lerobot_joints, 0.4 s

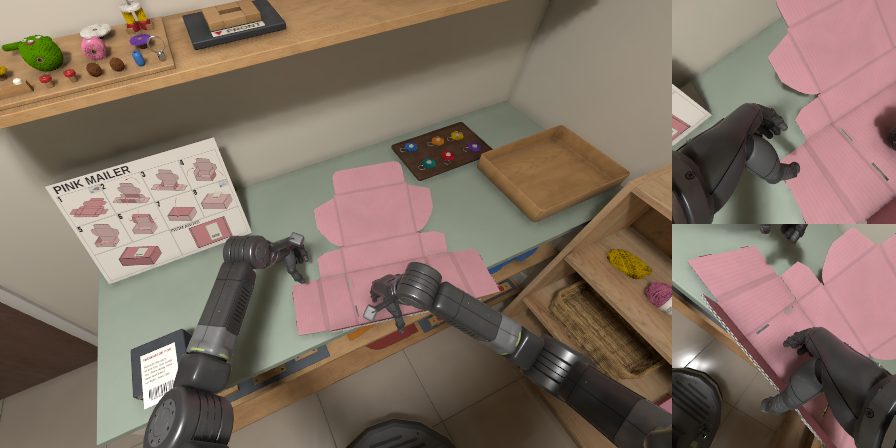R joints 33 13 -44 100 21 -96 33, 435 -47 858, -26 -7 -96, 94 22 -27, 96, tips 18 -8 123, 21 101 125, 4 109 125, -12 101 121, -28 101 104. L joints 59 25 -54 61 69 -64 17, 598 132 893, -29 -30 -91, -94 26 21, 56, tips 15 -12 124, 21 -82 125, 4 -83 125, -12 -83 122, -27 -84 109. Torso joints 353. Base. Camera 169 130 1640, 58 -13 -80, -28 -96 -4
{"right_j1.pos": 33.4, "right_j2.pos": 13.1, "right_j3.pos": -44.2, "right_j4.pos": 99.7, "right_j5.pos": 21.2, "right_j6.pos": -95.8, "right_j7.pos": 33.4, "right_grip.pos": 100, "right_thumb_x.pos": 18.2, "right_thumb_y.pos": -7.6, "right_thumb_z.pos": 123.2, "right_index_x.pos": 21.3, "right_index_y.pos": 100.6, "right_index_z.pos": 125.4, "right_middle_x.pos": 3.8, "right_middle_y.pos": 109.0, "right_middle_z.pos": 125.2, "right_ring_x.pos": -12.4, "right_ring_y.pos": 100.8, "right_ring_z.pos": 121.2, "right_little_x.pos": -27.8, "right_little_y.pos": 100.8, "right_little_z.pos": 104.2, "left_j1.pos": 58.8, "left_j2.pos": 25.4, "left_j3.pos": -54.2, "left_j4.pos": 61.2, "left_j5.pos": 69.0, "left_j6.pos": -64.1, "left_j7.pos": 17.0, "left_grip.pos": 58, "left_thumb_x.pos": 14.7, "left_thumb_y.pos": -11.6, "left_thumb_z.pos": 123.9, "left_index_x.pos": 21.1, "left_index_y.pos": -82.2, "left_index_z.pos": 124.8, "left_middle_x.pos": 4.0, "left_middle_y.pos": -82.7, "left_middle_z.pos": 125.0, "left_ring_x.pos": -12.4, "left_ring_y.pos": -83.0, "left_ring_z.pos": 121.7, "left_little_x.pos": -27.5, "left_little_y.pos": -84.1, "left_little_z.pos": 109.3, "t1.pos": 353.0, "forward.pos": 0.0, "left.pos": 0.0, "turn_left.pos": 0.0}

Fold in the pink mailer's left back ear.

{"right_j1.pos": 32.9, "right_j2.pos": 16.4, "right_j3.pos": -40.5, "right_j4.pos": 101.6, "right_j5.pos": 24.7, "right_j6.pos": -99.0, "right_j7.pos": 38.6, "right_grip.pos": 100, "right_thumb_x.pos": 15.2, "right_thumb_y.pos": -11.6, "right_thumb_z.pos": 123.2, "right_index_x.pos": 21.2, "right_index_y.pos": 100.3, "right_index_z.pos": 125.5, "right_middle_x.pos": 3.8, "right_middle_y.pos": 101.0, "right_middle_z.pos": 125.2, "right_ring_x.pos": -12.4, "right_ring_y.pos": 101.1, "right_ring_z.pos": 121.2, "right_little_x.pos": -27.7, "right_little_y.pos": 101.1, "right_little_z.pos": 104.1, "left_j1.pos": 57.5, "left_j2.pos": 29.0, "left_j3.pos": -59.1, "left_j4.pos": 72.2, "left_j5.pos": 58.7, "left_j6.pos": -61.3, "left_j7.pos": 17.2, "left_grip.pos": 62, "left_thumb_x.pos": 14.8, "left_thumb_y.pos": -9.3, "left_thumb_z.pos": 123.9, "left_index_x.pos": 21.1, "left_index_y.pos": -83.8, "left_index_z.pos": 124.8, "left_middle_x.pos": 4.1, "left_middle_y.pos": -84.3, "left_middle_z.pos": 124.9, "left_ring_x.pos": -12.4, "left_ring_y.pos": -84.7, "left_ring_z.pos": 121.7, "left_little_x.pos": -27.5, "left_little_y.pos": -87.1, "left_little_z.pos": 109.3, "t1.pos": 353.2, "forward.pos": -0.1, "left.pos": -0.1, "turn_left.pos": 0.0}
